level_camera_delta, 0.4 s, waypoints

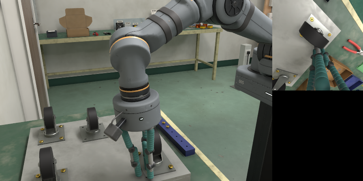R 14 389 475, 10 100 2, 98 -10 16, 20. Base. Camera 1215, -1 36 93, 100 2 0

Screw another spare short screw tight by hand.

R499500498500479500500 B500500500
